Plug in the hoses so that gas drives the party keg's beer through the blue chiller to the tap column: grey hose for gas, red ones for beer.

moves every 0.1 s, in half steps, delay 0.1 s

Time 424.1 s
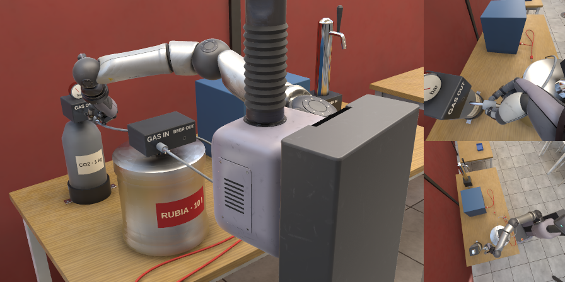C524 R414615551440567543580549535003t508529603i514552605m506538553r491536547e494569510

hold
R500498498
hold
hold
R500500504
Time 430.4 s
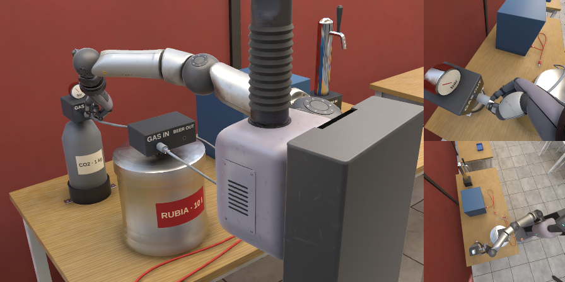C524 R409615556436572526575550544000t511537602i513554606m505537556r491535550e487575506

Rt505521488i506469485
hold
Rt504525486i506470484m500501499r500500499
hold
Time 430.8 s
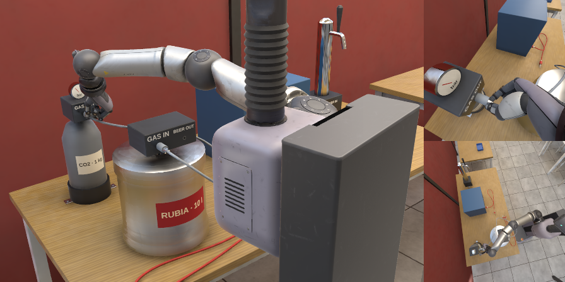C524 R409615556436572527574550545000t513536603i513551605m505537555r491535549e490573508

Rt502516492i504477490m500500501r500500501
R498500496t501498499i501494497r500499504
Rt500486502i500506500m500500505r500498506
R500498496t500484502i500508500m500500504r500499505
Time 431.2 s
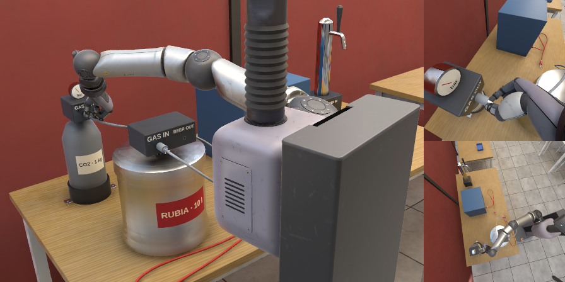C524 R409615556436572527574550545000t513533603i513552605m505537556r491535551e490573508

R505488492t500484502i499508501
R515478491t500493500m500500502
R527462482500496498500t500499500i500501500m500500502
R536452472500490496500i500499500
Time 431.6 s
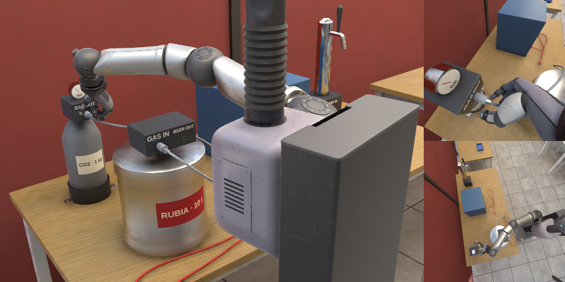C524 R409614555436572526574550545018t513518605i513560606m505537559r491534555e491572509

R539446454503480492500m500500502
R536448440505470488500
R529458426507458484500
R519468417507448480500
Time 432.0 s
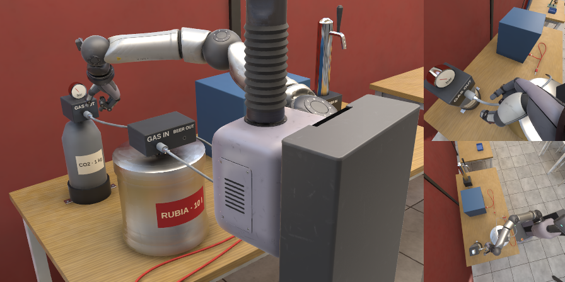C524 R416605546437575519570545556016t513520605i513559606m505537562r491534555e500564513

R514474413509444479500
R510476410511442479500
R508478408513442479500
R508478406515442481500
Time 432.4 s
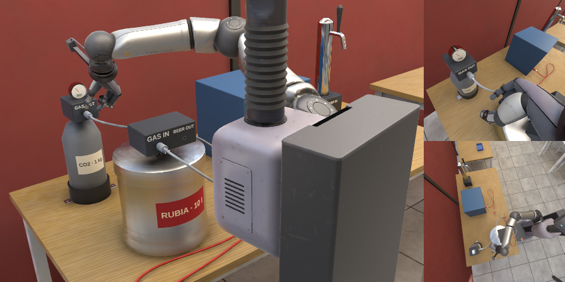C524 R419601533441581505555535576016t513520605i513559606m505537562r491534555e507557513

R510478406517442483500
R510478408517444483500
R509480418517448485500
R507482428515456489500
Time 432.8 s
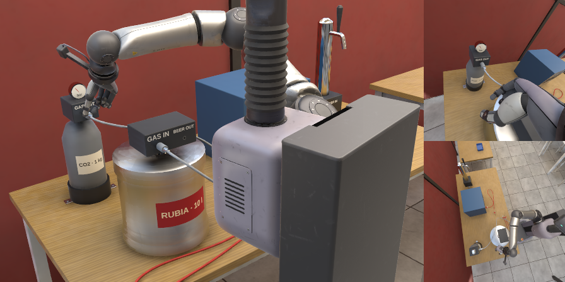C524 R421597515452588494524520595016t513520605i513559606m505537562r491534555e510552512

R503488446510468493500
R502492462506478496500
R501496480504488498500
R501496490
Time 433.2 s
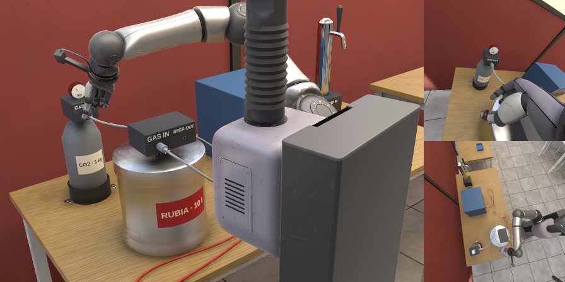C524 R422596506457590491507513599016t513520605i513559606m505537562r491534555e511549510

hold
R500498498
hold
hold
B498496499
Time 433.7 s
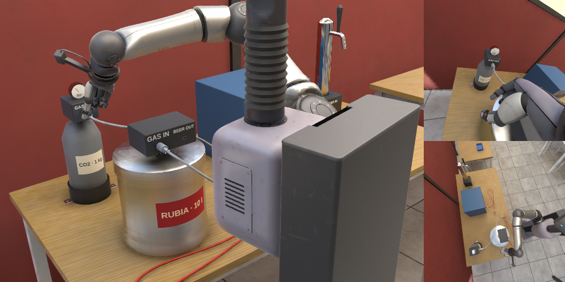C524 R422595505458590491505512599016t513520605i513559606m505537562r491534555e511549510

B496488498
B494478497
B493470495
B490462493
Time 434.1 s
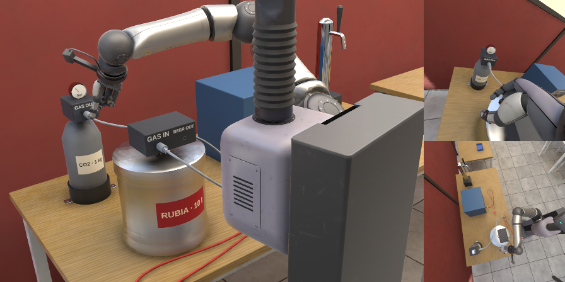C524 R428595509458590492505512599016t513520605i513559606m505537562r491534555e516549512

B488456492
B487449492
B485444491
B484439490
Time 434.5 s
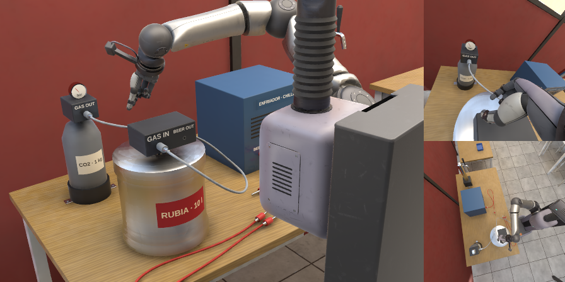C524 R448595522458590493508512599016t513520605i513559606m505537562r491534555e535549523

B483436489
B482434489
B482433489
B482433488
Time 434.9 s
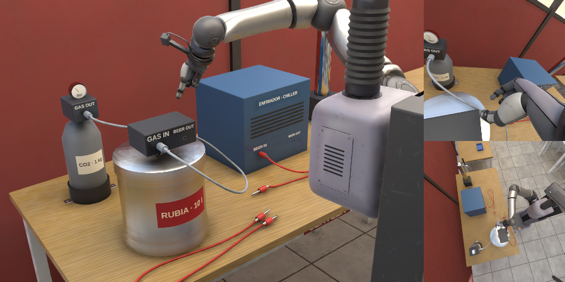C524 R477595539457590494511512599016t513520605i513559606m505537562r491534555e563549536

B482435488
B483437489
B484440490
B485444491
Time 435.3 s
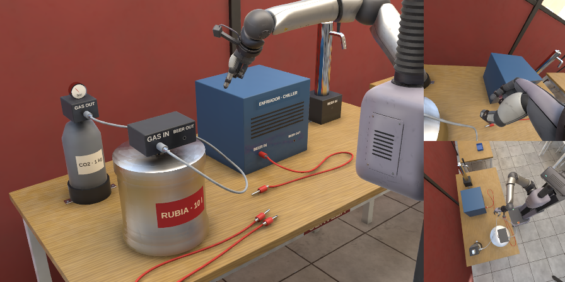C524 R507595556457590495514512598016t513520605i513559606m505537562r491534555e592549550

B487450492
B489457493
B490464494
B492472495
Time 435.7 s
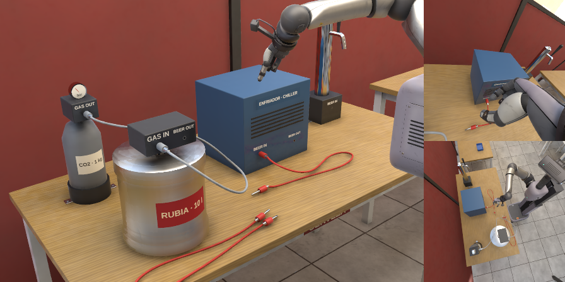C524 R529595567457590496517512598016t513520605i513559606m505537562r491534555e615549560

B495480496
B497489498
hold
hold
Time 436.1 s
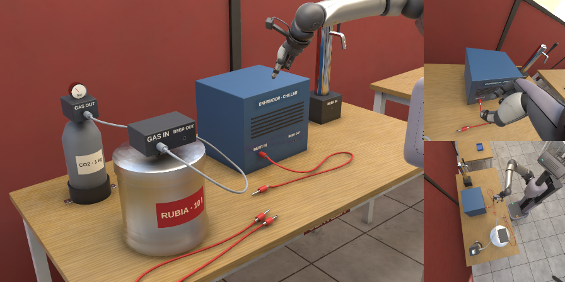C524 R537595571457590497518512598016t513520605i513559606m505537562r491534555e625549563

hold
hold
hold
R503508492500496498500t500494500i500506500
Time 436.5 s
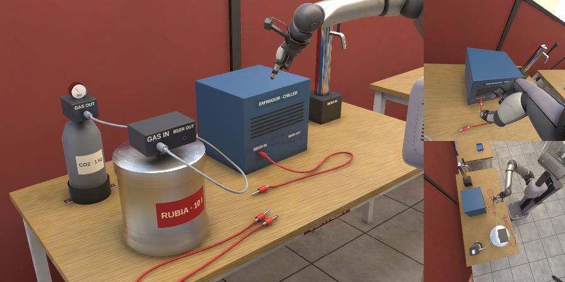C524 R536595570457590497518512598016t513520605i513559606m505537562r491534555e625549563

R501522484500492498500t500486500i500514500
R502544472502484494500t500485500i500514500
R504564462503476492500
R507586452503468490500
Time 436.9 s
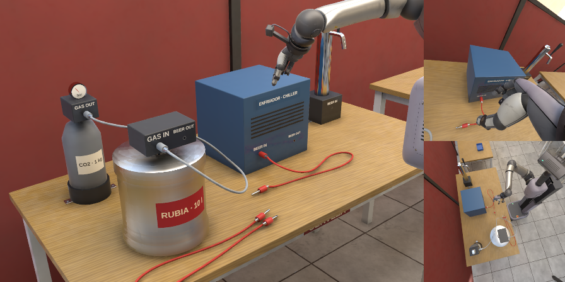C524 R537600568459591495512511599035t513507605i513572606m505537562r491534555e625550564

R508602444505462488500
R508610438505460488500
R508612434507458488500
R510612435507458488500
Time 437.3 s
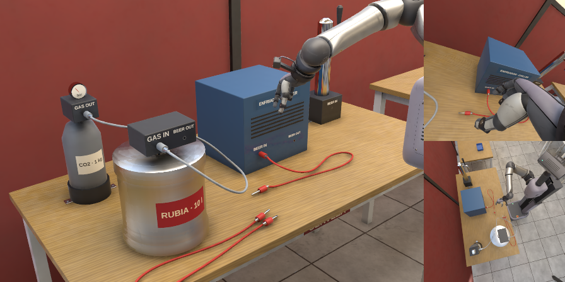C524 R538616559466594490493508599039t513504605i513574606m505537562r491534555e623554566

R510612435507458488500
R506612436507460490500e456546503
R500612438509460491500
R490612441509462491500
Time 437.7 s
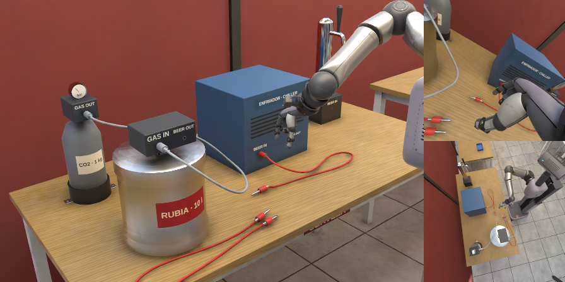C524 R540638547477596486466505594040t513504605i513574606m505537562r491534555e617560567

R478610444509462491500
R465610446508464493500
R457608449510464495500
R457598455510468497500
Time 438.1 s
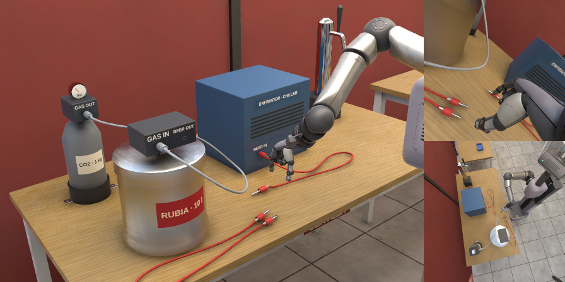C524 R537656538484598487448503585040t513504605i513574606m505537562r491534555e605570564

R462584462508472497500e450564469
R472562470506480496500e467550478
R481542479504486498500
R491522489
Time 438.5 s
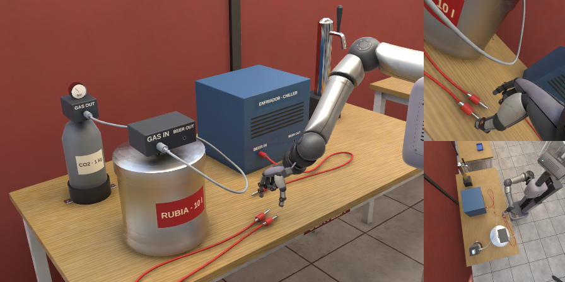C524 R530672531490599490433501574040t513504605i513574606m505537562r491534555e595581558

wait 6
R500500500
hold
hold
hold
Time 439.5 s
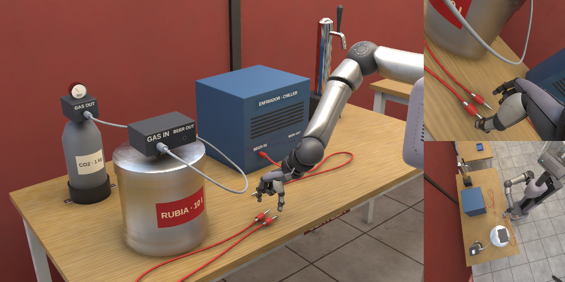C524 R529675530490599490432500573040t513504605i513574606m505537562r491534555e594584557

R496506498
R492514495
R486528493500498500500
R483538491
R485540491
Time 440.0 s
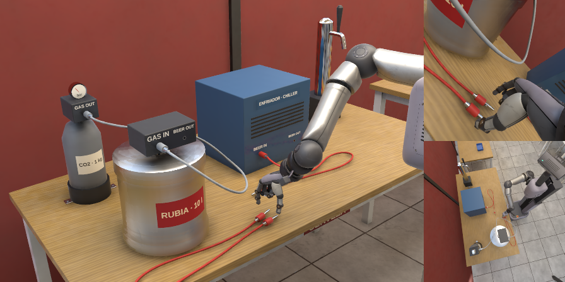C524 R528677530490599490431500573040t513504605i513574606m505537562r491534555e592586556

R488538493
R492528495
R496518498
hold
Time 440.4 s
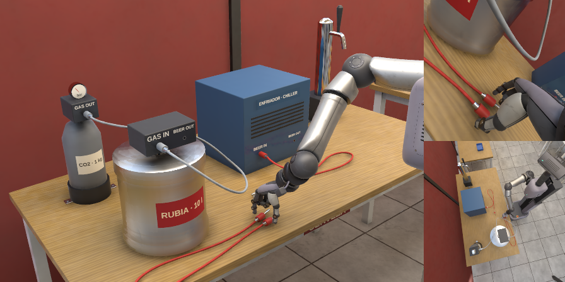C524 R525684529490599490431500572040t513504605i513574606m505537562r491534555e590591553

hold
R500500498
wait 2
Rt500503500i500498500
Rt500504500i500497500
Rt500504500
Rt500504500i500497500
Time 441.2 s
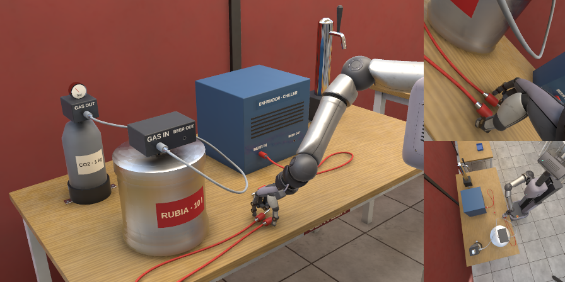C524 R525685529490599490431500572038t513505605i513573606m505537562r491534555e590592553

Rt500503500i500497500
Rt500503500i500497500
Rt500504500i500496500
Rt500504500i500496500
Rt500504500i500495500
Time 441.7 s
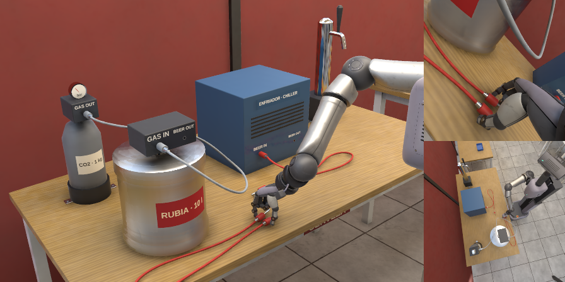C524 R525685529490599490431500572030t513510605i513568606m505537562r491534555e590592553

Rt500504500i500495500
Rt500504500i500494500
Rt500504500i500494500
Rt500504500i500493500
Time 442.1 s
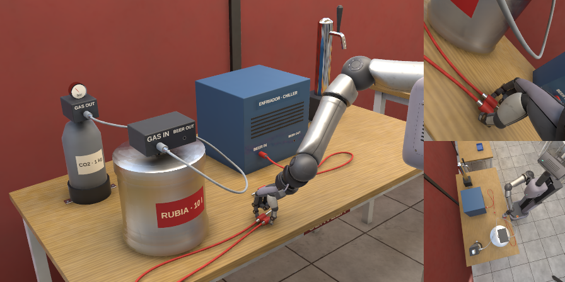C524 R525685529490599490431500572023t513514605i513563606m505537562r491534555e590592553

Rt500503499i500495499
Rt500508499i501492498m500500498r500500499
Rt501513497i502488496m500500497r500500497
Rt501514497
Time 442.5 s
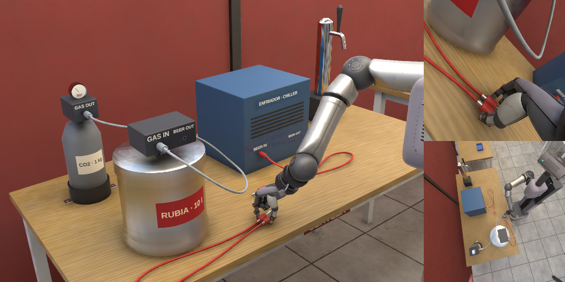C524 R525685529490599490431500572021t513515605i513559606m505537562r491534555e590592553

Rt501515497i501487497m500500497
Rr500500498
Rm500500497r500500498
Rr500500498
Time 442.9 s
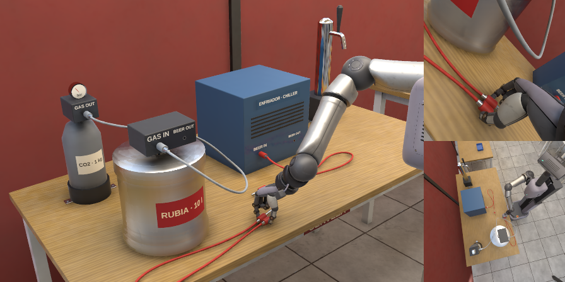C524 R525685529490599490431500572019t513516604i513559605m505537558r491534552e590592553

Rm500500498r500500498
Rm500500498r500501498
Rm500500498r500501498
Rm500500498r500501498
Rm500501498
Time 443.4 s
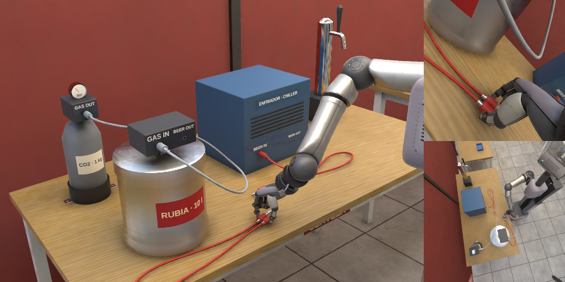C524 R525685529490599490431500572019t513516604i513559605m505537554r491535548e590592553

Rr500501499
hold
hold
hold
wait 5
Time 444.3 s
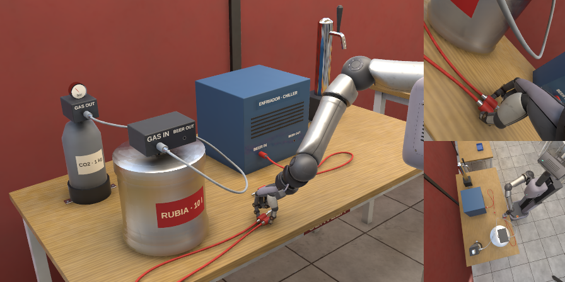C524 R525685529490599490431500572020t513516604i513559605m505538553r491536547e590592553

hold
hold
hold
hold
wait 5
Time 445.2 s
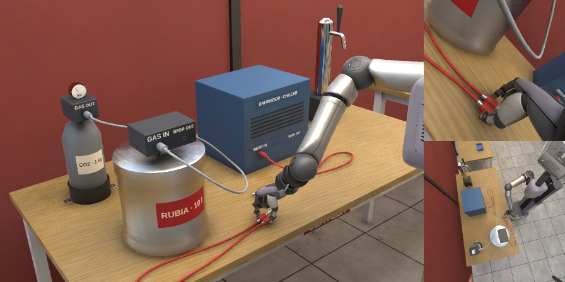C524 R525685529490599490431500572020t513516604i513559605m505538553r491536547e590592553

Rt500514497
hold
hold
hold
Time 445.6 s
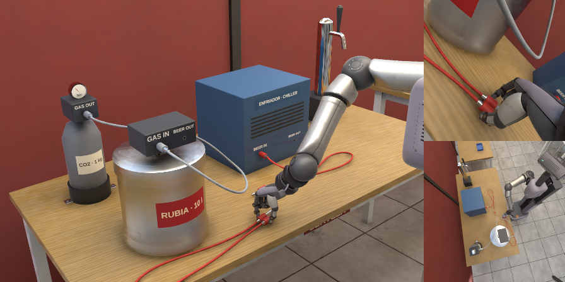C524 R525685529490599490431500572020t512516604i513559605m505538553r491536547e590592553

hold
Rt501514497
hold
hold
hold
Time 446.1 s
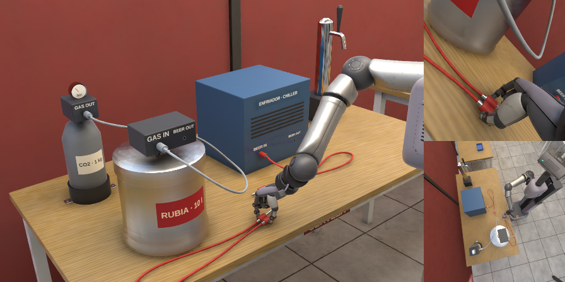C524 R525685529490599490431500572020t512517604i513559605m505538553r491536547e590592553

hold
hold
hold
hold
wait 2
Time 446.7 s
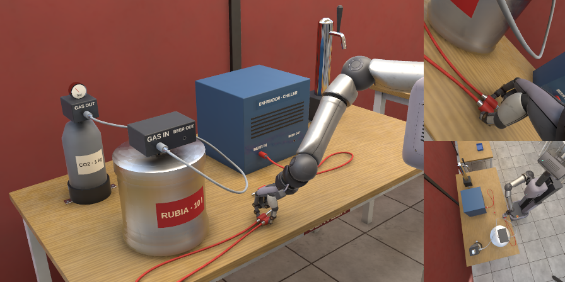C524 R525685529490599490431500572020t512517604i513559605m505538553r491536547e590592553

hold
hold
hold
hold
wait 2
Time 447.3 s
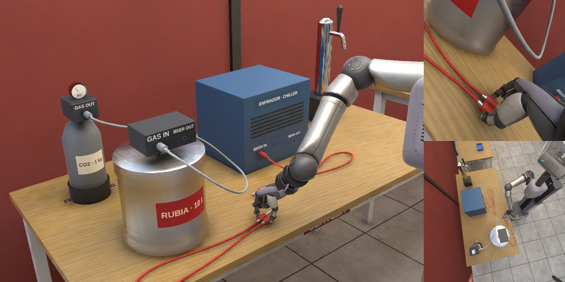C524 R525685529490599490431500572020t512517604i513559605m505538553r491536547e590592553

hold
hold
hold
hold
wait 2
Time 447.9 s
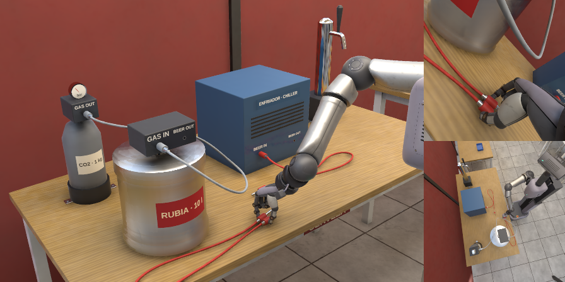C524 R525685529490599490431500572020t512517604i513559605m505538553r491536547e590592553

hold
hold
hold
hold
hold
